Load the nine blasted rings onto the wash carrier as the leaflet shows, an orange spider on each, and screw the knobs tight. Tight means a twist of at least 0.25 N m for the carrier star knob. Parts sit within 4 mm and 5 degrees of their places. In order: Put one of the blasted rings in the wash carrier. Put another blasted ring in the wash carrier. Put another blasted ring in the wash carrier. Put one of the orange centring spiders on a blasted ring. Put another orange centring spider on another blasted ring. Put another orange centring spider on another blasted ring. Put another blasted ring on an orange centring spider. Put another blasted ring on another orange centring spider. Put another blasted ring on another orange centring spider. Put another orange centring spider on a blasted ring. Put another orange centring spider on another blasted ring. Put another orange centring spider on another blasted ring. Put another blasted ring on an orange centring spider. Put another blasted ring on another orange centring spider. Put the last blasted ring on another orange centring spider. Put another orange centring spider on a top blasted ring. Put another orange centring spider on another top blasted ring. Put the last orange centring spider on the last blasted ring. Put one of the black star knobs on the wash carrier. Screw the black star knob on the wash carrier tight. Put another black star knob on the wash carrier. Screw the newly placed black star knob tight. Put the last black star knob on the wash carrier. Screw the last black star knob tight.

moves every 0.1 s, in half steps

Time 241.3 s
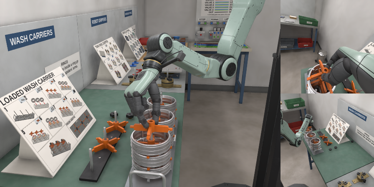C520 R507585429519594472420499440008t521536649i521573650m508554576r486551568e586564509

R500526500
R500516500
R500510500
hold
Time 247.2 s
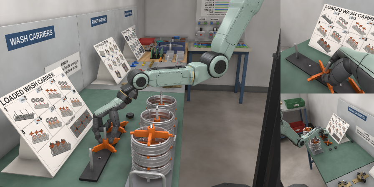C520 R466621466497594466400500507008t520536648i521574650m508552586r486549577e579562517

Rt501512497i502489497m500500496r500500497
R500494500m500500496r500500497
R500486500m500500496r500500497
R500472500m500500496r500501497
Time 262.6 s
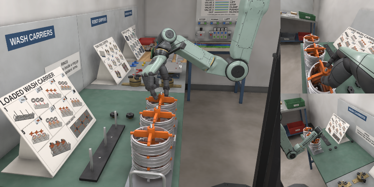C520 R522589501522594474420502440022t519528649i520585650m508553585r487550575e609572533

R500488500t500497500i499503500m500500503r500498505
R500474500t500493500i499506500m500500503
R495462504501498502500t500491500i500508500m500500502
R488460511502498503500m500500502
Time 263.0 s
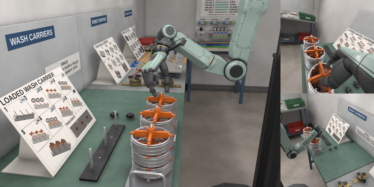C520 R521584502521594475420501439031t519522649i519591650m508553588r487548580e606572533

R470478527506494505500
R451504542509490508500
R440528553511490512500
R435544557514490515500
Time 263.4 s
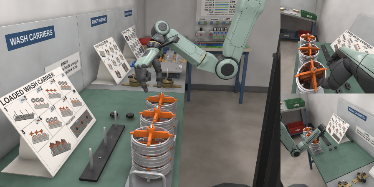C520 R512584510516597482424500435036t519519649i520594650m508553589r487548580e597570535

R435554557514488515500
R439560556514488515500
R443566553514490515500
R446572548512492513500
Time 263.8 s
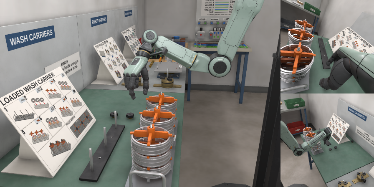C520 R498597523508599492430500428036t519519649i520594650m508553589r487548580e591568538

R453576543511492512500
R461574535510494510500
R472566523507496510500
R484556515505498506500
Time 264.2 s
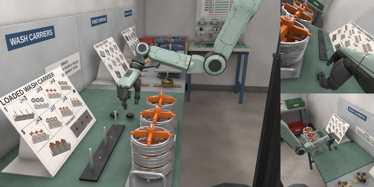C520 R489613531502600499434500425036t519519649i520594650m508553589r487548580e587566540

R492538509504498505500
R498522504
R500512500
hold
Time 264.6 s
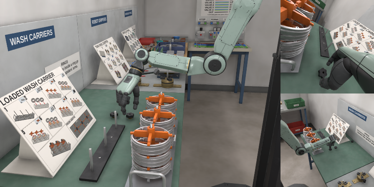C520 R487619533500600500435500424036t519519649i520594650m508553589r487548580e587566540

hold
hold
hold
R500510500t500506500i500496500
R502520499t500508500i500494500
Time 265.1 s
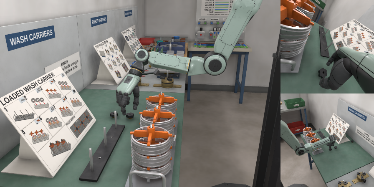C520 R487620532500600500435500424034t519520649i520593650m508553589r487548580e587567540

R502524499
R500524500t500505500i500494500
R500518500t500504500i500494500
R500512500t500504500i500494500
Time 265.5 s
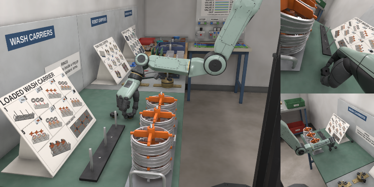C520 R487625532500600500435500424022t519528649i520585650m508553589r487548580e587567540

Rt500505500i500494500
Rt500505500i501494500
Rt500501500i500498500
Rt500504499i501494499r500500499
Rt500509497i501490497m500499496r500500496
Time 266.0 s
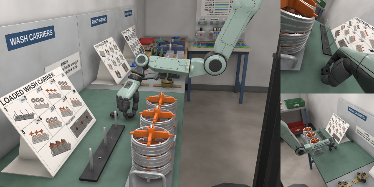C520 R487626532500600500435500424018t520530649i520581651m508553589r487548580e587567540

Rt501512497i502487497
Rm500500496r500500496
Rt501513497m500500496r500500497
Ri501488497m500500496r500500497
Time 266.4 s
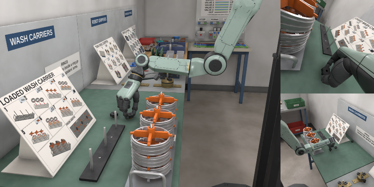C520 R488626532500600500435500424016t519531649i521580650m508553584r487548575e587567540

Rm500500496r500501497
Rm500500496r500501497
R500492500
R500484500m500500497r500501497
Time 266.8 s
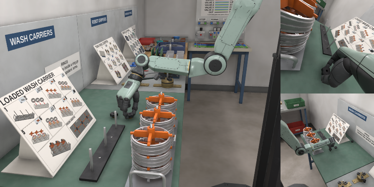C520 R487625532500600500435500424016t520531648i520580650m508553579r487549571e587567540

R502474496
R503464488m500501498r500501497
R507450470500496500500
R510440450499492498500
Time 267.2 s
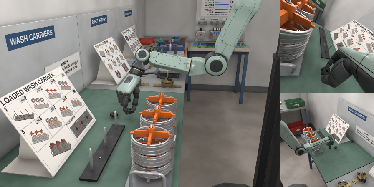C520 R488617529499600500435500424016t520531648i520580650m508553577r487551568e588567539

R514436432499490498500
R515440421500488500500
R517446417500488500500
R518448414499488498500
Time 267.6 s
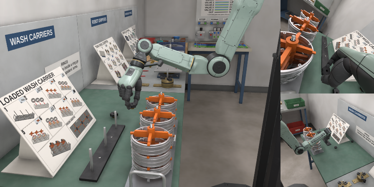C520 R492604512499600501442500419016t520531648i520580650m508554576r487551567e589567534

R518450411499486498500
R517454410499486498500
R517458410499486498500
R519458408499486498500
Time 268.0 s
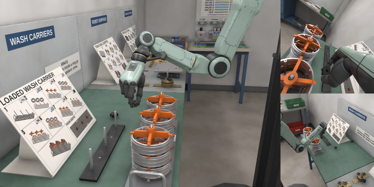C520 R496593493500600501451501413016t520531648i520580650m508554576r487551567e586566529

R520460407497486500500
R517460407497486500500
R519464406499486498500
R519466406500486500500
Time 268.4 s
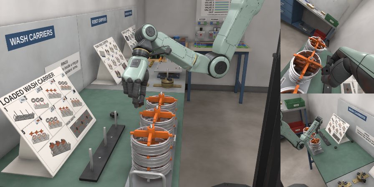C520 R500585472500600501460501408016t520531648i520580650m508554576r487551567e582564521

R519468406500486500500
R521468404497488500500
R521472404497488500500
R519476406498486501500
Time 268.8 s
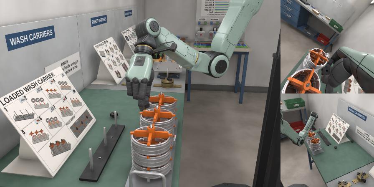C520 R504578450500600501470501405016t520531648i520580650m508554576r487551567e577561512

R517480410498486501500
R517486417497488500500
R515496434499490498500
R511504452500492500500
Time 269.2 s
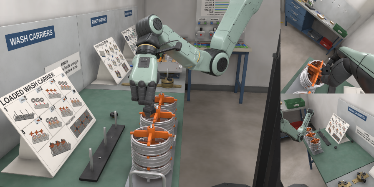C520 R508575432500600501479501402016t520531648i520580650m508554576r487551567e574556503

R506510471498496501500
R502512486
R502508496
hold
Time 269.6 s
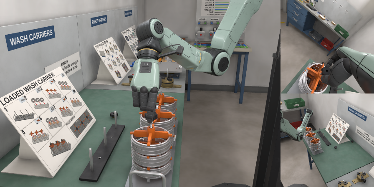C520 R508577428500600501481501402016t520531648i520580650m508554576r487551567e575556501

hold
hold
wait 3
R501506502
R502512503
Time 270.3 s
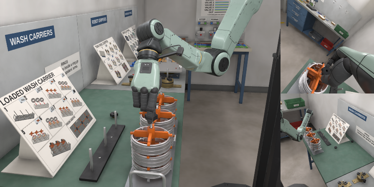C520 R509578428500600500481500402016t520531648i520580650m508554576r487551567e575556501

R502516503
R501516502
R500514500
R500512500500504500500
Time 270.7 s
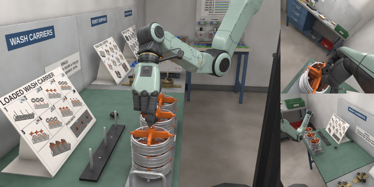C520 R509581428500600500480500402016t520531648i520579650m508554576r487551567e576557502

R500512500502522499500
R500510500502544499500
R500510500500562500500t502512498m500501499r500501500
R500510500500572500500
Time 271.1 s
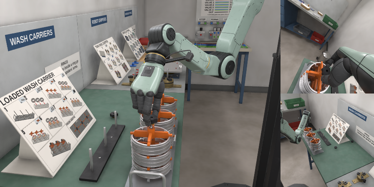C520 R509581428500600500447500416017t519531649i520579650m508554576r487551567e581560503

R502510499502576499500
R502510499502574499500
R500512500503574500500
R500512500503574500500
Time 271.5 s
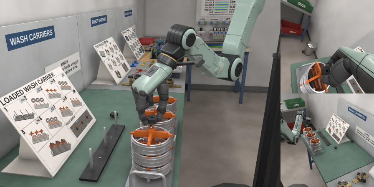C520 R509581428501600499410500457017t520530649i520579650m508554576r487552567e588562500

R500510500503576500500
R500510500503578500500
R500512500503580500500
R500512500502582499500
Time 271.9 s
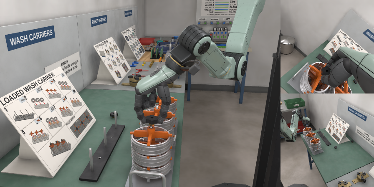C520 R509581428500600499401500515017t520530649i520579650m508554576r487552567e589558491

R498510501502584499500
R498510501504576499500
R500510500504564499500
R500502500502540499500
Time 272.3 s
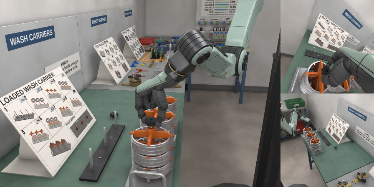C520 R508582428500600500422500563017t519531649i520580650m508554576r487552567e584550480

R501496502500516500500
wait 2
R500496500t501510498i502488497
Rt501505499i501495499
Rt500499500i500501500
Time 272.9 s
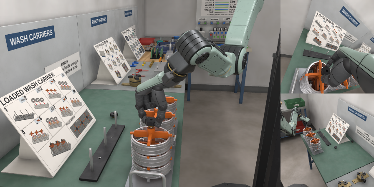C520 R509582428500600500424501565017t520531649i520580650m508554576r487552567e583549478

hold
Rt500499500
R500498500500494500500t500499500i500501500
R500500500500464500500t500498500
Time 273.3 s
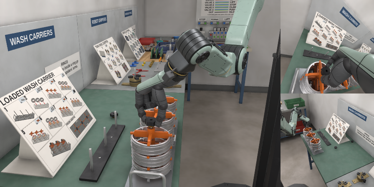C520 R509582428500600500423500564020t520529649i520582651m508554576r487552567e583549479

R500504503500434500500t500495500i499506500m500499502r500499502
R499504506500420500500t500492500i499508499m500499506r500498506
R500500503500418500500t500490500i500510499m500499507r500497508
R500500500498418501500t500489500i500510500m500500507r500498508
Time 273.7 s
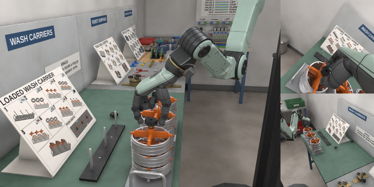C520 R508582428501600501401501513031t520522649i519590650m508553581r487549573e588558490

R500502500498420501500t500489500i500510500m499500507r500499506
R500502500498424501500t500490500i500510500m499499506
R500500500497424500500t500494500i500506500m500499504r500500502
R499500498497424500500
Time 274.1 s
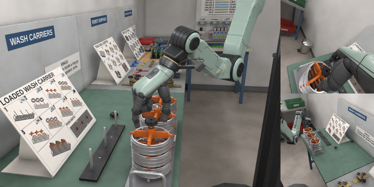C520 R508582428500600501411500455048t520510649i519602650m508552588r487548579e589562499

R499502496499426498500m500500501
R500502493499426498500
R497502490499424498500
R497500490499424498500
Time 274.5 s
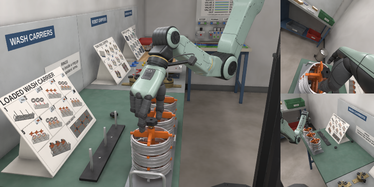C520 R508582426500600501450501414049t520509649i519603650m508552589r487548579e582560502

R497500490499430498500
R497500490497458500500
R499500486499486498500
R506500475499498498500
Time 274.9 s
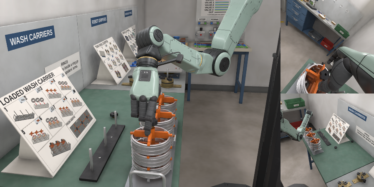C520 R508583423500600501481500402049t520509649i519603650m508552589r487548579e575556500

R513500465499500498500
R513502465
R509500468t502508500
R502500469t500512501
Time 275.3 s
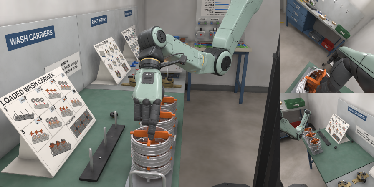C520 R510583418500600501481501402059t522499648i519603650m508552589r487548579e575554496

R492500469t498515500
R479500476t494516500
R470500487t491515500
R467500500t488509500
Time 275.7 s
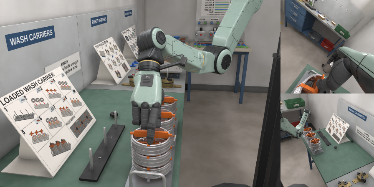C520 R508583412501600500480501402043t528515649i519603650m508552589r487548579e573552493

R467500510t487503500
R476502521t489496500
R483504528t492490500
R494504529t496486500
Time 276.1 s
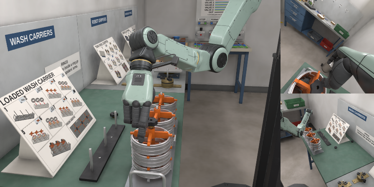C520 R503582415500600500481500402035t514523648i519603650m508552589r487548579e570550494

R504502529t499484500
R514502525t502485500
R520502520t505487500
R517502510t508491500
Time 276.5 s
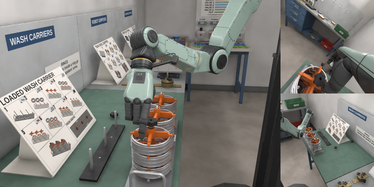C520 R504583420500600500481500402051t510507648i519603650m508552589r487548579e572553497

Rt509495500
Rt510500501
Rt509503501
R503500498t507505501
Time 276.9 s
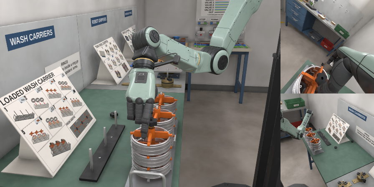C520 R505583420500600500481500402058t518500648i519603650m508552589r487548579e572553497

R513500498t506508501
R524500495t505509501
R526500488t505511501
R520500480t504512501
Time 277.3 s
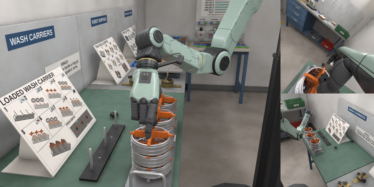C520 R509583420500600500481500402058t521501648i519603650m508552589r487548579e575555498

R511500474t502514500
R501500472t500515500
R491500474t497515500
R482500479t494512500
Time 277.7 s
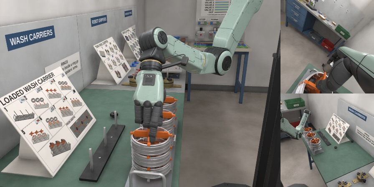C520 R510583414500600500481500402047t528511649i519603650m508552589r487548579e575554495

R475500486t491507500
R469500496t489502500
R469500508t488497500
R473502518t489493500
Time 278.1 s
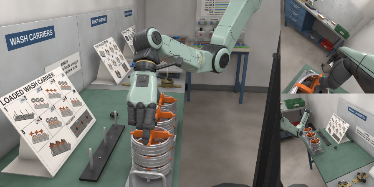C520 R505583412500600500481500402035t522523648i519603650m508552589r487548579e571550493

R481502524t491488500
R492504529t495485500
R503504530t499483500
R512502529t502483500
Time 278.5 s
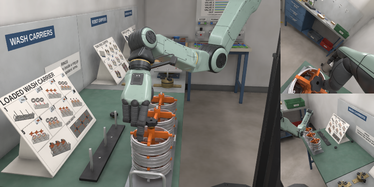C520 R502583417500600500481500402043t511516648i519603650m508552589r487548579e570551495

R521502522t505486500
R526502511t508491500
R527500500t510496500
R527500492t510500500
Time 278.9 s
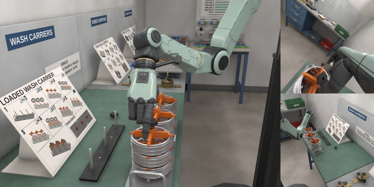C520 R507583420500600500481500402058t514500648i519603650m508552589r487548579e574554498

R522502483t509503501
R515500476t507506501
R507500472t504509501
R497500472t501511500
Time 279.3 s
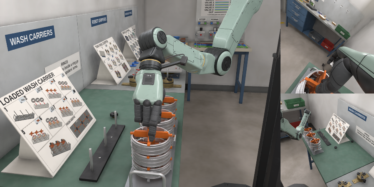C520 R510583416500600500481500402059t525499648i519603650m508552589r487548579e575554496

R485500476t498513500
R475500484t495513500
R470500493t492511500
R467500502
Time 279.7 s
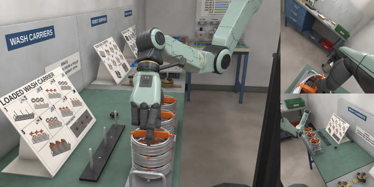C520 R508583412500600500481500402044t531514648i519603650m508552589r487548579e572551493

R469502516t487501500
R475504524t485495500
R486504531t486488501
R495504534t490483501
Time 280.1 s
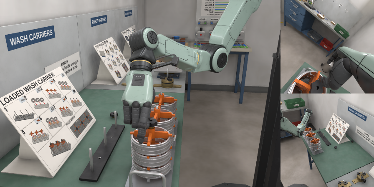C520 R503583415500600500481500402033t516525647i519603650m508552589r487548579e570550494

R501504524t497480501
Rt501482500
Rt505487500
R504502499t507491500
